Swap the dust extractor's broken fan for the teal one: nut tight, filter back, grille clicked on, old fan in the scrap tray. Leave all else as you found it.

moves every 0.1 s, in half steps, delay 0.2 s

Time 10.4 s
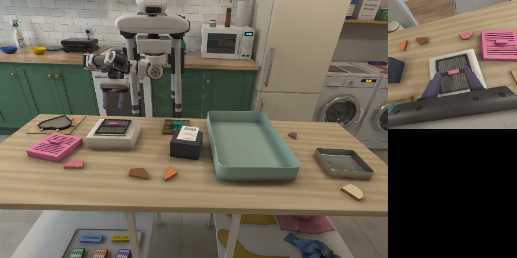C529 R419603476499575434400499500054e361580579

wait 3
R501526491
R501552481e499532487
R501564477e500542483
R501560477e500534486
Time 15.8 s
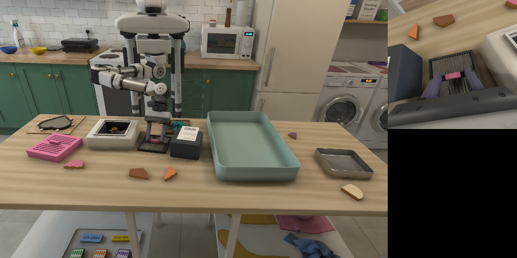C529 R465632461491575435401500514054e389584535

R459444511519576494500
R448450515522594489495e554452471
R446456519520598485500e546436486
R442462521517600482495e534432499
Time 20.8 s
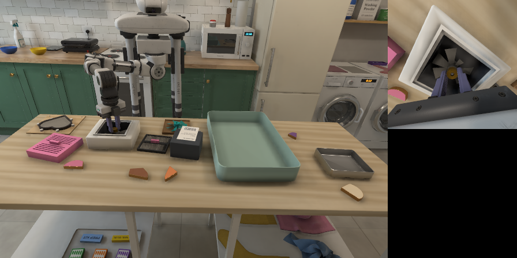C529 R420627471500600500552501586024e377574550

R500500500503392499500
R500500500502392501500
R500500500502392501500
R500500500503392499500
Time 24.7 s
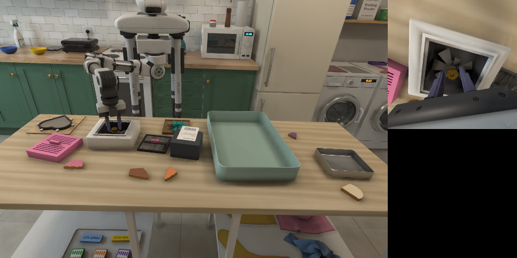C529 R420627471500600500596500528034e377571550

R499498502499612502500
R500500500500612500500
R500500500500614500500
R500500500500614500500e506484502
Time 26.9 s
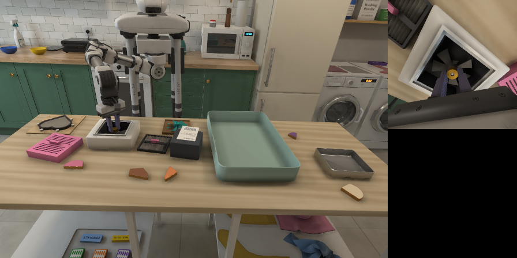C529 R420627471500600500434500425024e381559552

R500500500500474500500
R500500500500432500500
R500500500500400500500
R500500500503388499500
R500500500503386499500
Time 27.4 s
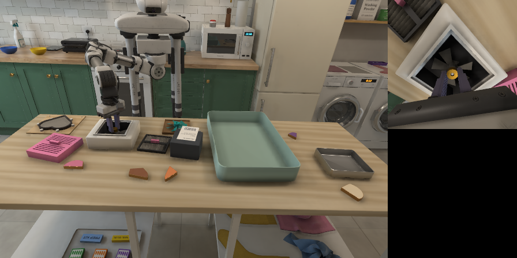C529 R420627471500600499461499408024e380562552

R500500500502388501500
R500500500500388500500
R500500500501388498500
R500500500503386499500
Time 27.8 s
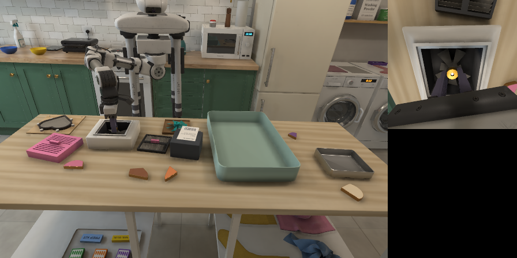C529 R420627471500600499540500408024e378567551

R500500500502386501500
R501500498500388500500
R500500500500388500500
R501500498502386501500
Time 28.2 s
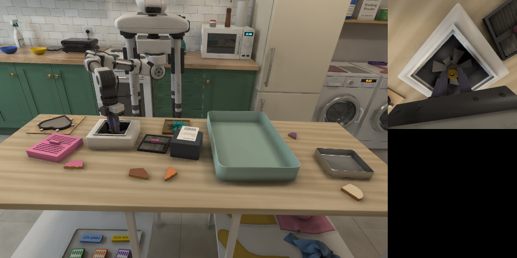C529 R420627471500600500594500467024e377571550

R501500498502386501500
R501500498500388500500e497526493
R501500498501388498500
R501500498501386498500
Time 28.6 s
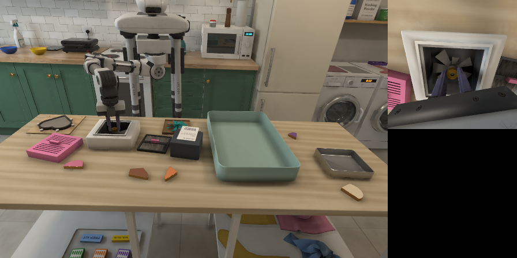C529 R420627471500600500589500546024e377575550

R501500498501386498500
R501500498501386498500
R501500498501388498500
R501500498501388498500
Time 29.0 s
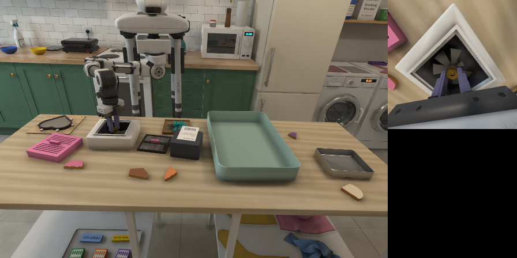C529 R420627471500600500528500596024e376579549

R501500498503386499500
R501500498502386501500
R501500498502386501500
R501500498503388499500
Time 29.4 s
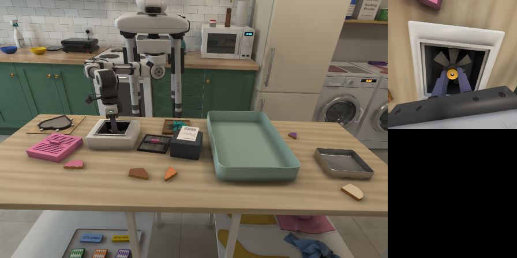C529 R420627471500600500449500586024e376581549

R501500498503388499500
R501500498500386500500
R501500498500386500500
R501500498500412500500
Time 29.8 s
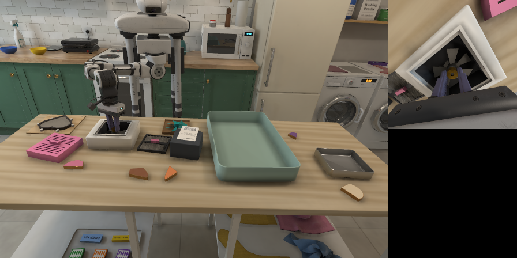C529 R420627471500600500402500522024e376583548

R501500498500454500500
hold
hold
hold
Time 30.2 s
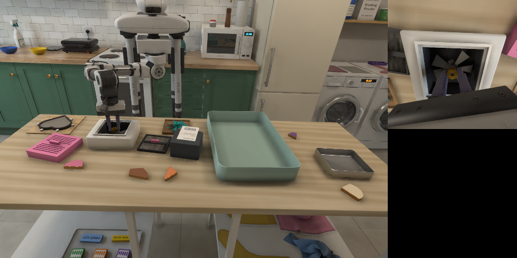C529 R420627471500600500404500471024e376584548

R501500498500502500510
hold
hold
hold
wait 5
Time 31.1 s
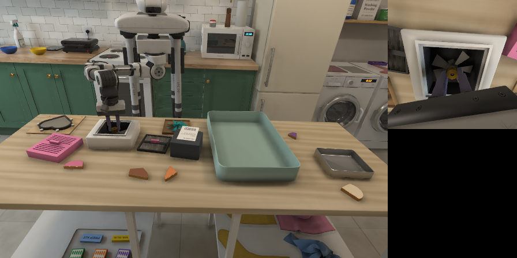C529 R420627471500600500404500472031e376584548

hold
R499500502500524500500
R499500502498568499500
R500500500498602499500e499500502
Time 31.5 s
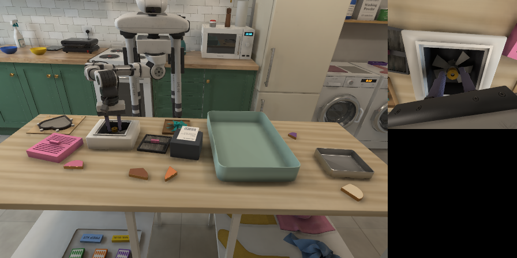C529 R420627471500600500403500478034e376583548

R500500500500612500500
R500500500500614500500
R500500500499614502500
R500500500499614502500
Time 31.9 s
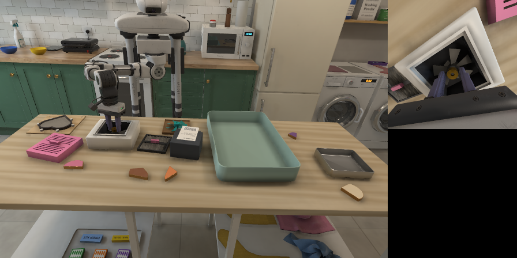C529 R420627471500600500414500552034e376582548

R502500501500614500500
R500500500498614499500
R498500499499614502500
R500500500500614500500
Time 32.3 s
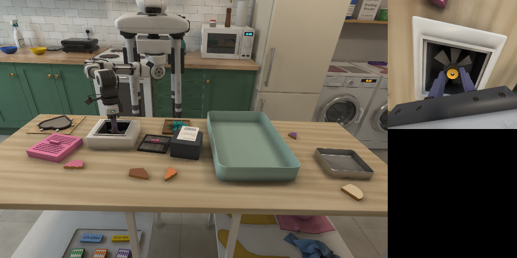C529 R420627471500600500480500598034e376580549

R502500501498614499500
R500500500497614501500
R500500500499612502500
R500500500500612500500
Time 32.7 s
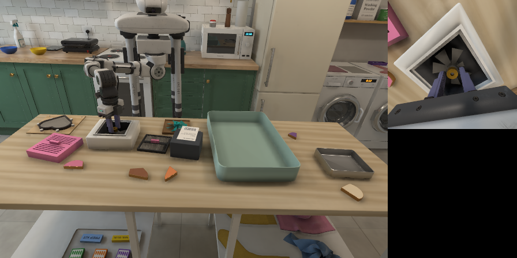C529 R420627471500600499558500581034e376577549

R500500500500614500500
R498500499500614500500e503490499
R500500500498614499500
R500500500497614501500
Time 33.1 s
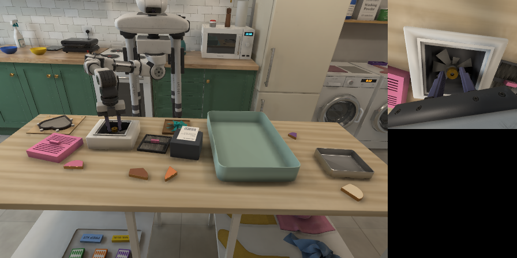C529 R420627471500600500599500513034e377573550

R500498500499614502500
R500500500500614500500
R500500500500614500500
R499500502500614500500
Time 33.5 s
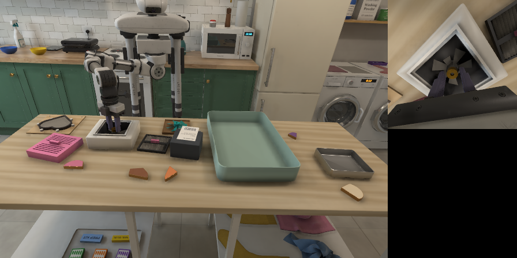C529 R420627471500600500577500436034e378570550

R500500500500614500500
R500500500499614502500
R500500500499614502500
R500498500500614500500
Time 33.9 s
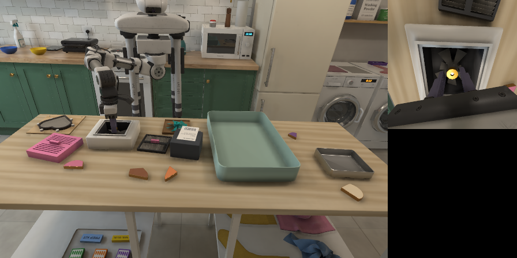C529 R420627471500600500506500400034e379564551

R500498500498614499500
R500500500500588500500
R500500500500544500500e502496501
R500500500500512500500
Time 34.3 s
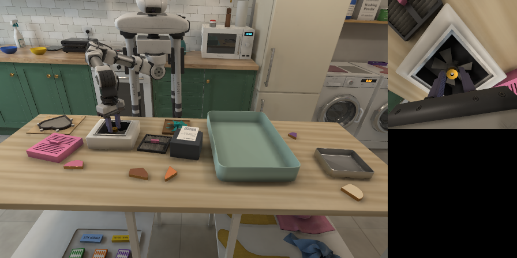C529 R420627471500600500435500424034e381559552

hold
R500500500500500500500
hold
R500502500500500500466
hold
R500500500
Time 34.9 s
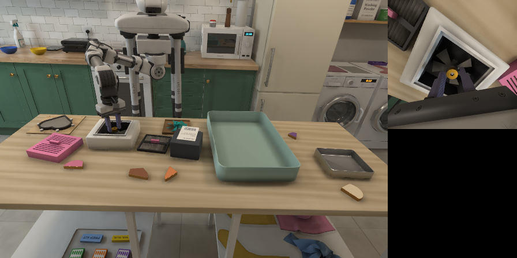C529 R420627471500600500431500428034e381559552

hold
hold
hold
R500500500500476500500
R500500500500432500500
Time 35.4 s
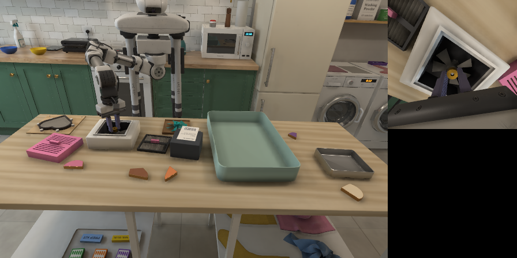C529 R420627471500600500431500428024e381559552

R500500500500398500500
R500500500500388500500
R500500500500386500500
R500500500503386499500
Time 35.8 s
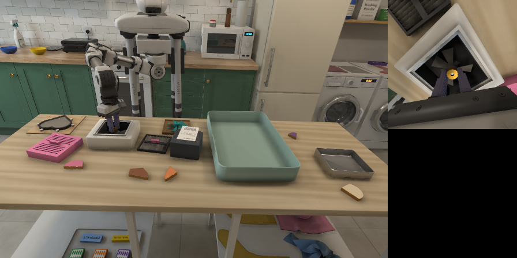C529 R420627471500600500476500403024e379563552

R500500500502386501500
R500500500502386501500
R500500500503386499500
R500500500503386499500
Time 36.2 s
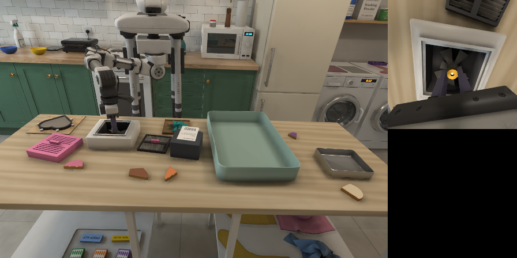C529 R420627471500600499555500416024e378568551

R500500500502388501500
R500500500500386500500e495524497
R501500498500386500500
R501500498500386500500
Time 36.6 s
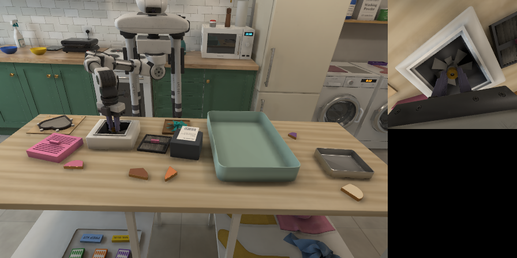C529 R420627471500600500598500483024e377573550

R501500498500386500500
R501500498502386501500
R501500498503386499500
R501500498501386498500
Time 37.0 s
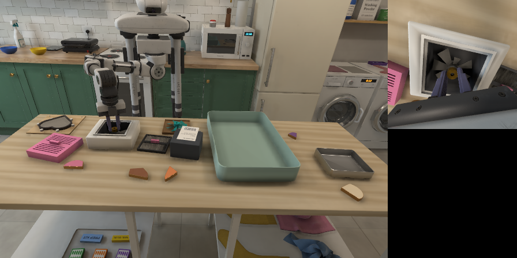C529 R420626471500600499580500561024e376576550

R501500498501386498500
R501500498501386498500
R501500498501386498500
R501500498501386498500
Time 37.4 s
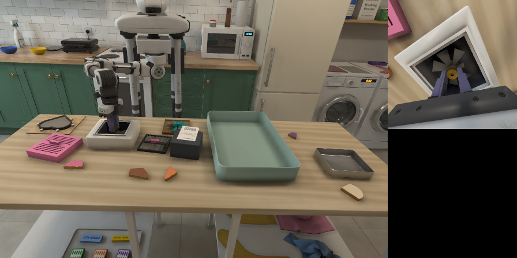C529 R420626471500600500510500600024e376579549

R501500498503386499500
R501500498502386501500
R501500498500386500500
R501500498500386500500
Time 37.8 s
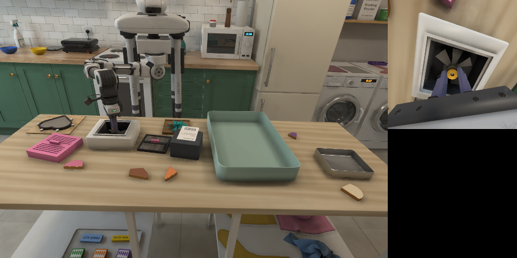C529 R420626471500600500434500575024e376581549

R501500498502386501500
R501500498502386501500e503516492
R501500498502412501500
R501500498500456500500
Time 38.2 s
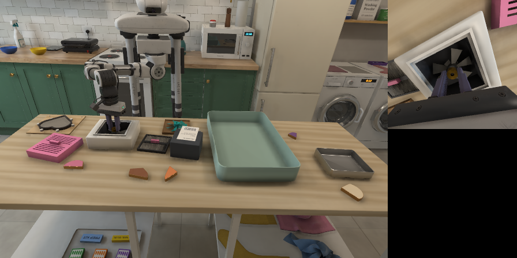C529 R420626471500600500400500503024e376584548

hold
R501500498500498500500
hold
hold
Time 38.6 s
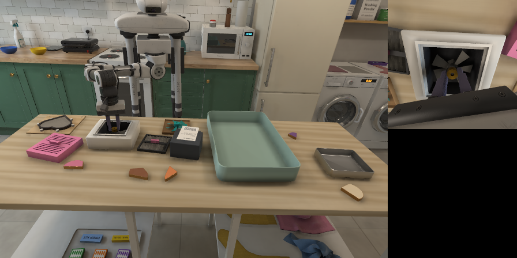C529 R420626471500600500404500473024e376585548

R501500498500502500510
hold
hold
hold
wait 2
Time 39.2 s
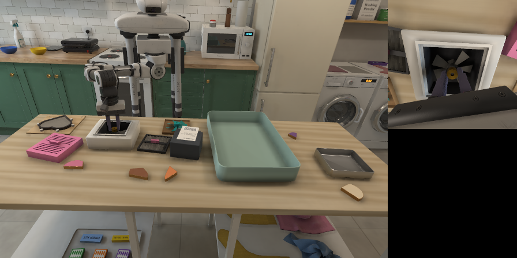C529 R420626471500600500404500473032e376585548

R499500502500524500500
R499500502500568500500
R500500500500602500500
R500500500498612499500
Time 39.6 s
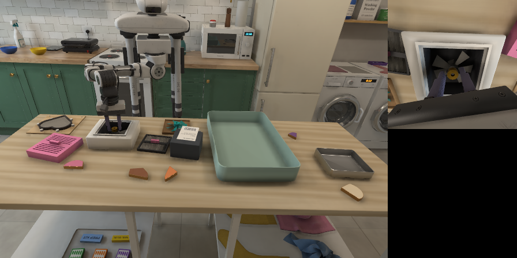C529 R420626471500600500401500485034e376584548

R500500500497614501500
R500500500499614502500
R500500500500614500500
R500500500500614500500
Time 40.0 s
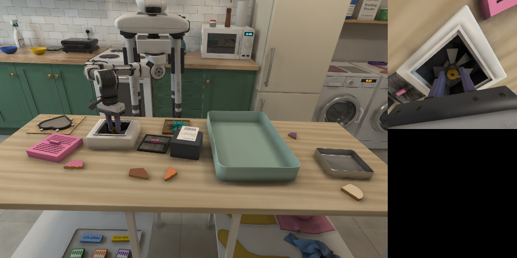C529 R420626471500600499421500561034e376582548

R500500500500614500500
R502500501497614501500
R500500500497614501500
R500500500500614500500
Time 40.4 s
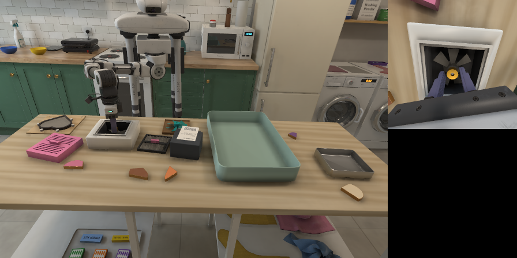C529 R420626471500600500491500600034e376579549

R500500500500614500500
R500500500500614500500
R500498500499614502500
R500500500497612501500
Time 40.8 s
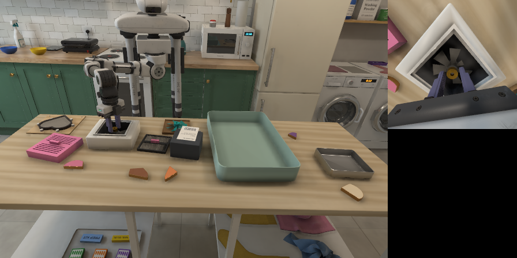C529 R420626471500600500567500574034e377576549

R500500500497612501500
R497500501500614500500
R500500500500614500500
R501500498500614500500
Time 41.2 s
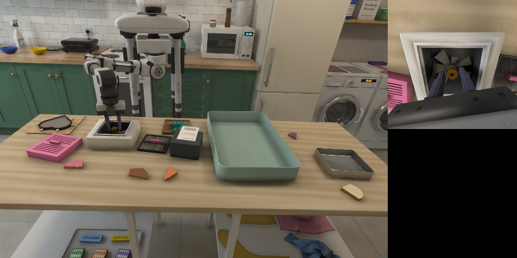C529 R420626471500600500600500502034e377572550

R500500500499614502500
R500498500499614502500e505482503
R500498500499614502500
R500500500498614499500
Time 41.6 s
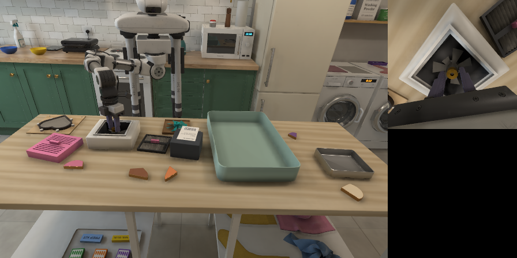C529 R420626471500600500569500428034e378568551

R500500500498614499500
R499500502500614500500
R500500500500614500500
R500500500500614500500
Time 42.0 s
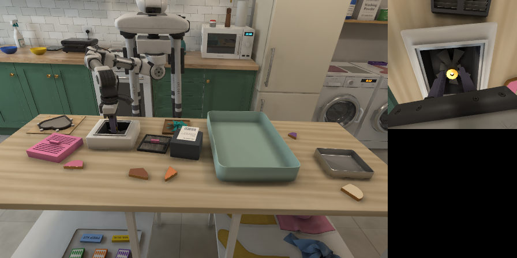C529 R420626471500600500494500400034e380563551

R500500500499588502500
R500500500499544502500
R500500500500512500500
hold
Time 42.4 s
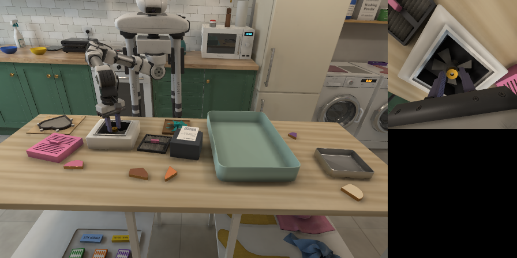C529 R420626471500600500432500427034e381559552

hold
R500500500500500500466
hold
hold
hold
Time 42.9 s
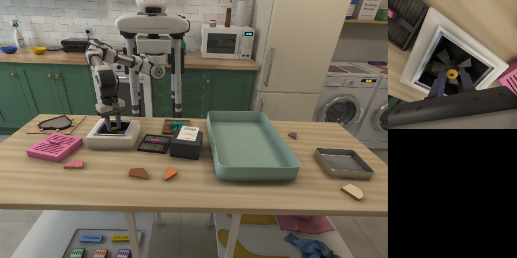C529 R420626471500600500430500428034e381559552

R500500500
hold
R500500500500476500500
R500500500500432500500e489524498
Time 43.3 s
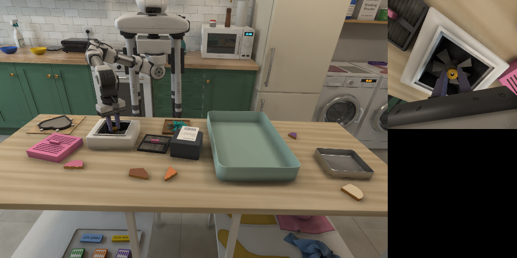C529 R420626471500600500430500428024e381559552

R500500500500398500500
R500500500501388498500
R500500500501386498500
R500500500500386500500
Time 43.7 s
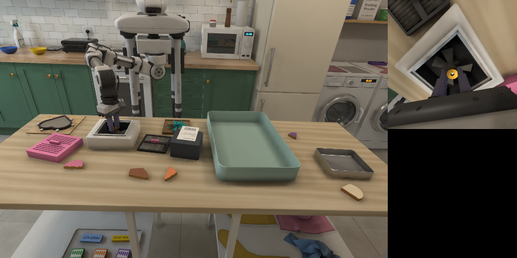C529 R420626471500600500475500403024e379564551

R500500500502386501500
R500500500503386499500
R500500500503386499500
R500500500502386501500
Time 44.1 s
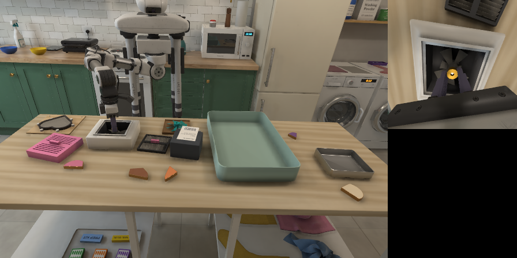C529 R420626471500600499554500416024e378569551

R500500500500386500500
R500500500500386500500
R500500500502386501500
R500500500502386501500
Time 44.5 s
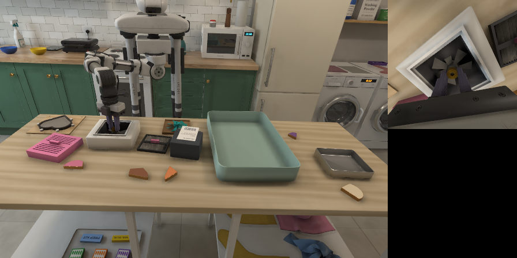C529 R420626471500600500598500482024e377573550

R500500500502386501500
R500500500500386500500
R500500500501386498500e499520494
R501500498503386499500
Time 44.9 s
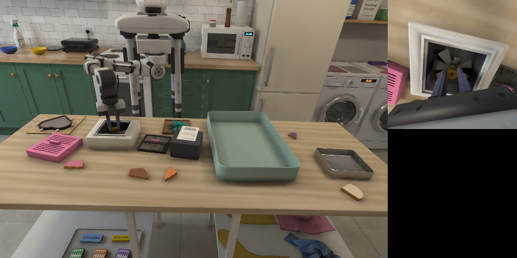C529 R420626471500600500580500560024e376576550

R501500498502386501500
R501500498501386498500
R500500500501386498500
R500500500501386498500
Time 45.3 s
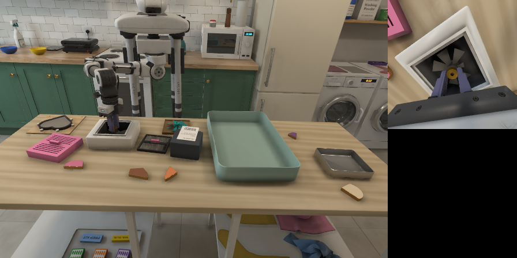C529 R420626471500600500510500599024e376579549

R501500498503386499500
R501500498502386501500
R501500498500386500500
R501500498500386500500
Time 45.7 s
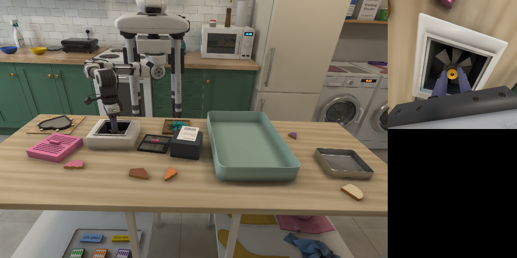C529 R420626471500600500434500575024e376581549

R501500498502386501500
R501500498502386501500
R501500498500410500500
R501500498500454500500
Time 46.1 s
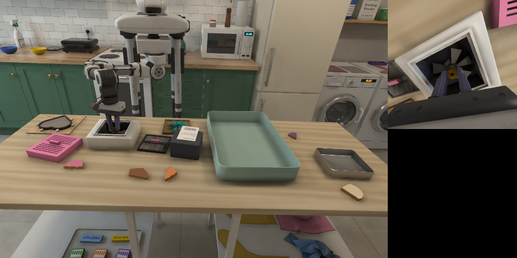C529 R420626471500600500400500503024e376583548

hold
hold
R501500498500502500510
Re500506500
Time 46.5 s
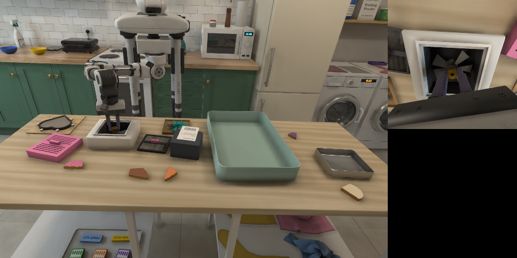C529 R420626471500600500404500473024e376584548

hold
hold
R499500502500508500500
R499500502500546500500
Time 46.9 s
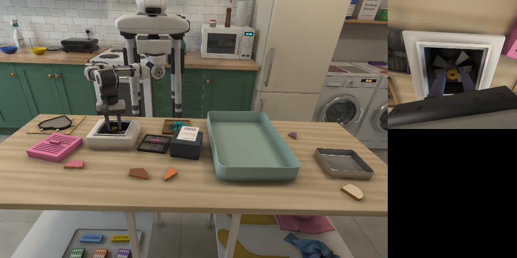C529 R420626471500600500404500473034e376584548

R500500500500586500500
R500500500500608500500
R500500500500614500500
R500500500499614502500
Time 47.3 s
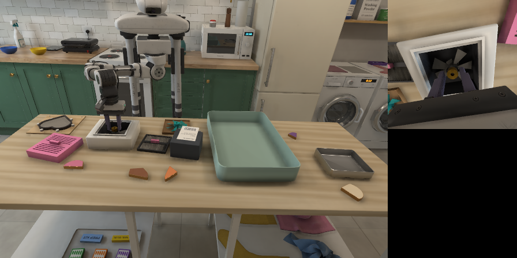C529 R420626471500600500401500514034e376583548

R500500500499614502500
R502500501498614499500
R500500500498614499500e498496503
R500500500499614502500
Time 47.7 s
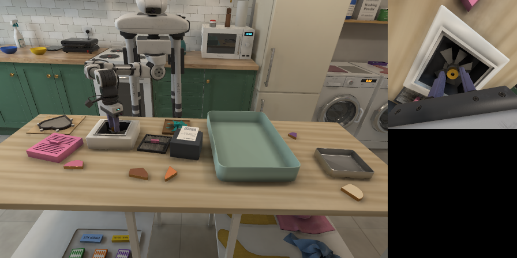C529 R420626471500600500443500582034e376580549

R500500500499614502500
R500500500499614502500
R500500500498614499500
R500500500498614499500
